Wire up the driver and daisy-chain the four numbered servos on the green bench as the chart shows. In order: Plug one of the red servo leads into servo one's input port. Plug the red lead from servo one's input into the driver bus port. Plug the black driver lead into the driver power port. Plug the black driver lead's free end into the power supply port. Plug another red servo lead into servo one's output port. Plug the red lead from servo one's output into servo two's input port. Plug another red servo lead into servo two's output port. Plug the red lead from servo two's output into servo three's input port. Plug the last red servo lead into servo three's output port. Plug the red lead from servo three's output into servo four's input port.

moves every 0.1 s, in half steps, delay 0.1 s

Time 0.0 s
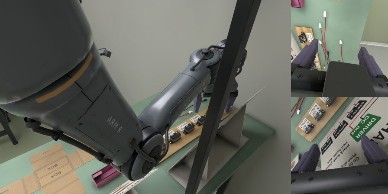C537 R562608377504599516600496502094e499571306 L457619414519598495452514587094e383576363

hold
R491496500500498500500
R477490499500494500500
R462484502500492500500
R454478511500492500500
R441472520500490500500
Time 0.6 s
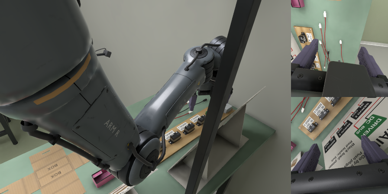C537 R556605377504599517600495506094e497572304 L457619414519598495452514587094e383576363

R428466527500490500500
R416462526500490500500
R408462528499490503500
R404466528499490503500
R401468527500492500500
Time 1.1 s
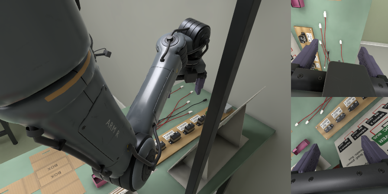C537 R534596384502599517599496515094e496573301 L457619414519598495452514587094e383576363

R399472524500492500500
R399474524501490502500
R401478523501490502500
R408482519500490500500
R422486514498490501500
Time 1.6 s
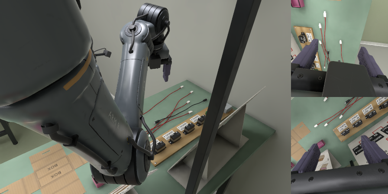C537 R507589391501599517597495524094e494573302 L457619414519598495452514587094e383576363

R439490512499490503500
R454492511501490502500
R465494507500490500500
R480496504500494500500
hold
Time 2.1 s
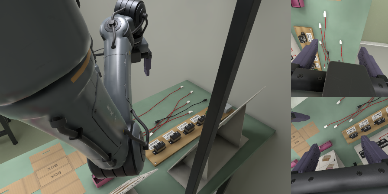C537 R493586394499599517594495533094e492573305 L457619414519598495452514587094e383576363

hold
hold
B497496494
R499500498 B489487479
B478477462
B470470449
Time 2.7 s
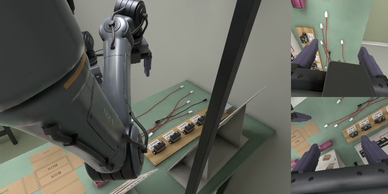C537 R494586390499599517595495530094e491573301 L459619412519598495454513588094e384576361

B467467444
B471469449
B479477462
R500500504 B489489481
B495499492
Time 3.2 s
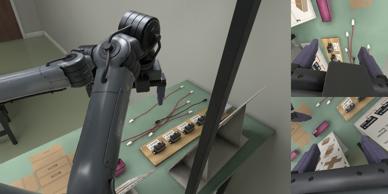C537 R503586354502599516599495512094e483573268 L472620381517598491471514595094e389576347

B492503490
B484504480
B476505468
B468507458
B461509449
